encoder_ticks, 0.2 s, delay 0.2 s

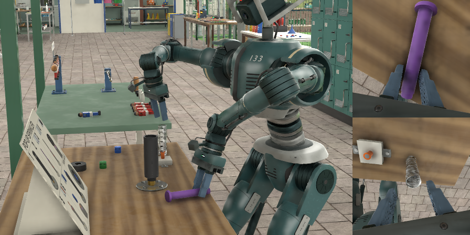R joints 119 82 -118 133 -77 96 -129, 273 -316 153, -20 0 -98, 0 -100 0, 52. L joints 97 37 -127 127 -129 63 -78, 389 141 15, 35 -1 -94, -3 -100 0, 29. Torso joints 368. Base. Camera 1274 1575 608, -48 -85 -21, -87 49 -1
3405,2980,708,3564,1168,3137,577,52,3152,2469,603,3490,577,2762,1158,29,368,0,0,2048

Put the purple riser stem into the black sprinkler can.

3405,2980,708,3564,1168,3137,577,52,3159,2470,606,3492,590,2764,1155,15,368,0,0,2048
